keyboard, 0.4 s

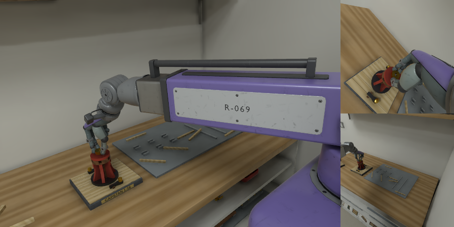R -250 368 661, 0 100 -1, -79 1 61, 19, tips 14 30 121, 24 62 123, 6 64 123, -8 28 69, -16 30 59. Base. Camera 498, -3 37 93, 100 7 0

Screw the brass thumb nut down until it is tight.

> e45 x15 thumb 1 0 0 ring 0 0 -1 little -1 1 -1
